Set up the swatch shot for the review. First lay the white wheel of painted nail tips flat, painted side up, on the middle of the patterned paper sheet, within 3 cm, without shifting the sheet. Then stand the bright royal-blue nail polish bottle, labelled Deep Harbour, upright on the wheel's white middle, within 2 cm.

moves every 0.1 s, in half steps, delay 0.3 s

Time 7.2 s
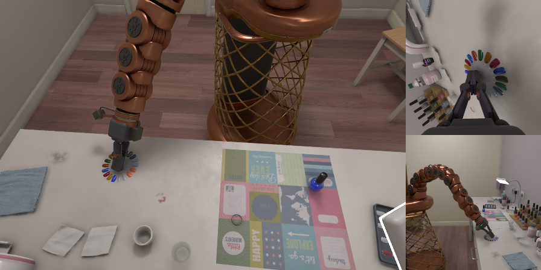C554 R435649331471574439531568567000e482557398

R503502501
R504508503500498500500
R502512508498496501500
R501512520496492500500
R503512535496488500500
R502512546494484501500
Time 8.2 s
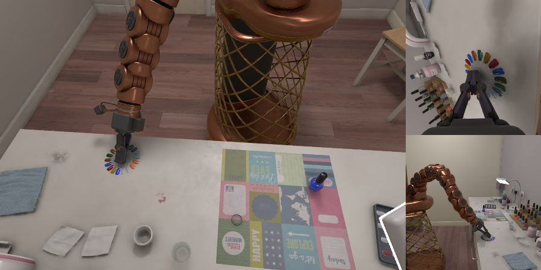C554 R436649339477568430522573565000e477559409

R505512556494480501500
R504514550496482500500
R503510539498486501500
R500496525500490500500
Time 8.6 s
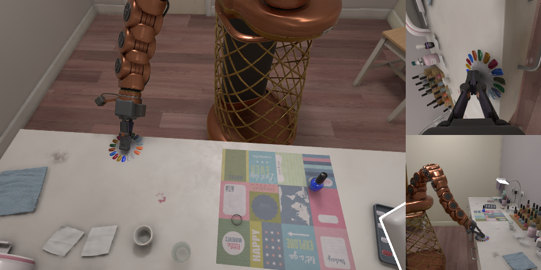C554 R438649349485564424512577563000e472560419

R498484510
R497484504
hold
hold
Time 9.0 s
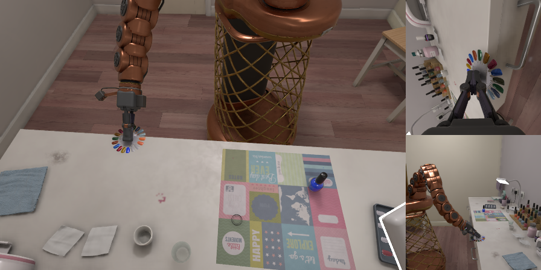C554 R438649355492562422506579561000e468561427

R500500500
R500500500500500500528
R502490526491500500500
R507476564480500501500
R510476583471500502500
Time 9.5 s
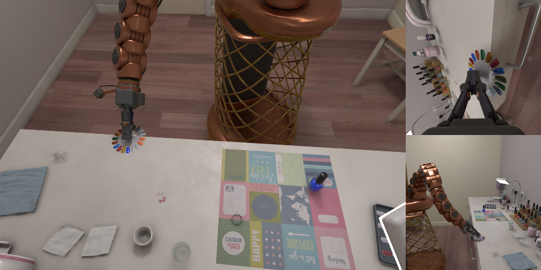C554 R438647356492562422506578562000e468558428

R511488573468500503500
R507510555466500504500
R504530538467498502500
R501542520467498502500
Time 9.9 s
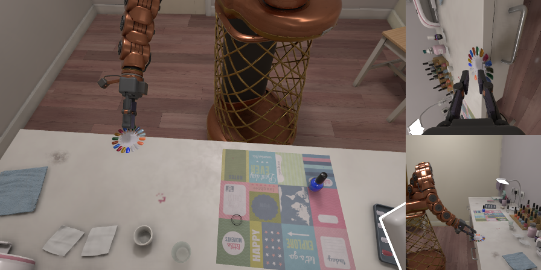C554 R440644368491550414506587550027e467562448

R499538503468500503500
R501532486477500503500
R498518470488500502500
R496508463
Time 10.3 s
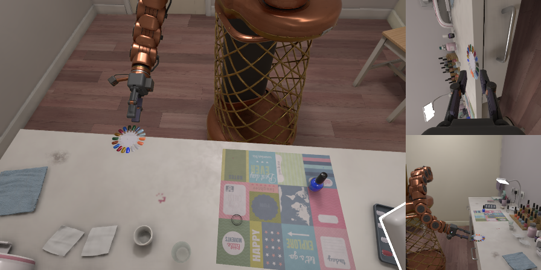C554 R440650375490529405503596529028e467581452

R500504466
R500502478
R499500489
hold
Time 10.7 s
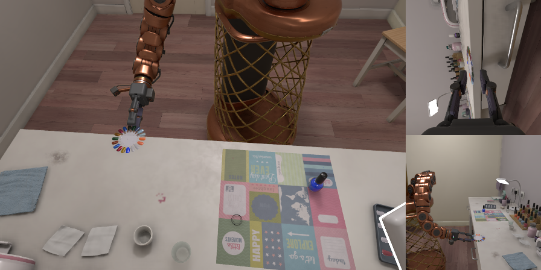C554 R440653369490521403502598521028e468587445

R500500500
hold
R500498500500500500472
R500486500
R500474500
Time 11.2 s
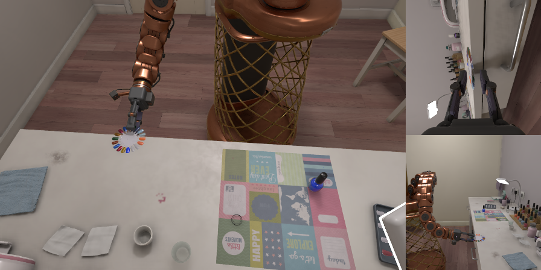C554 R439653366490521403502598521028e468587443

R501472502
R501480502
R500488500
hold
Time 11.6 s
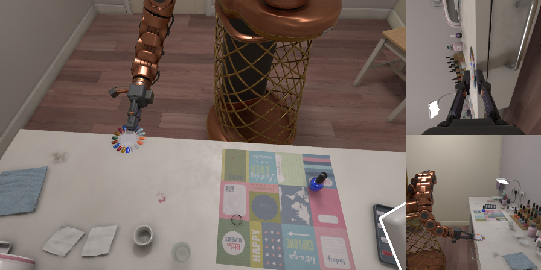C554 R439650366490521403502598521009e468584444

hold
R504498498
R521478489
R544458477
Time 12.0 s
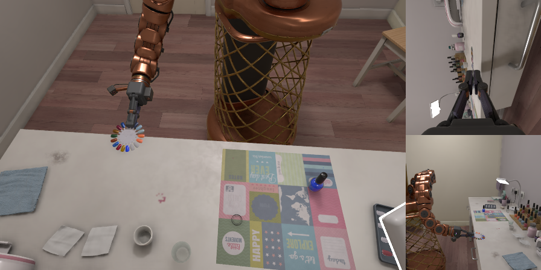C554 R439648367490521403502598521002e468582445

R568448462503496501500
R584452453504492500500
R594466450507488501500
R599482448507488501500e517468473
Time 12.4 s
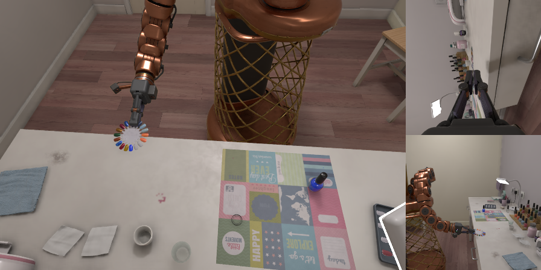C554 R448641362490522403502598521002e471575447

R599496448507488501500e518480461
R602502449509488500500e523486454
R601500447507490501500e530486455
R603500446507490501500e533488446
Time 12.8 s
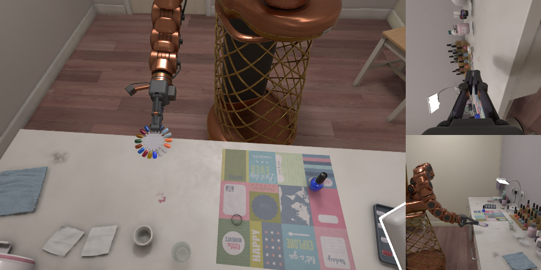C554 R468636351496526404500596526002e476568442

R599502448509490500500e536490445
R601502447508490498500e541492445
R601500447506490499500e542488437
R599500448507490501500e544486429
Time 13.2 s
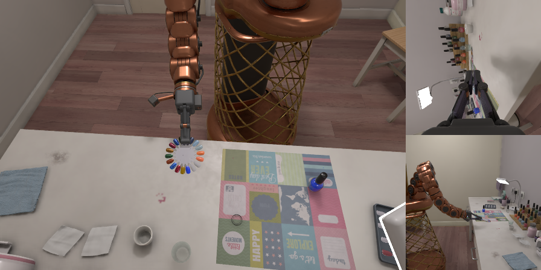C554 R486636341502531405498595531002e481567435

R599500448507490501500e549484431
R599500448507490501500e555490437
R599500448507490501500e560494441
R596502451507490501500e560492439
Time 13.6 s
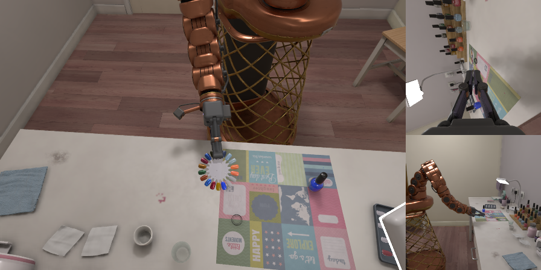C554 R510636328510536407496593536002e493563418

R588506456507492501500e559492437
R576510460504494500500
R564516466
R550522474
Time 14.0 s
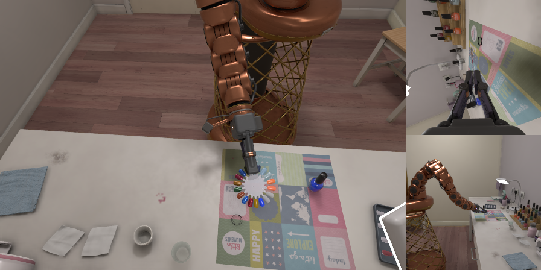C554 R530637318516541410493591540002e505561405

R534524482501500502500
R521522489
R511512494
hold
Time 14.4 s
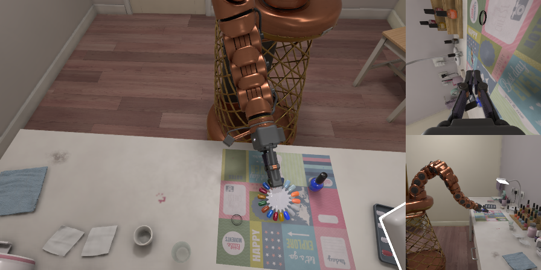C554 R541641312517542411492591541002e514564396

hold
hold
hold
R500500500499500498518
hold
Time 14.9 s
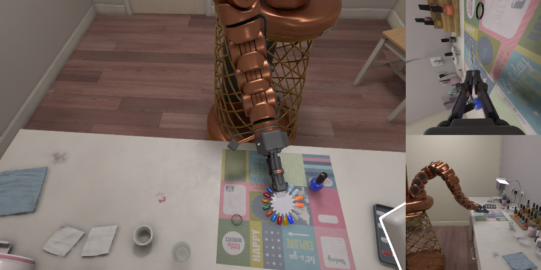C554 R542643311517542411492591542002e516565395

R500500500500500500500
hold
hold
hold
R501504502507500501500
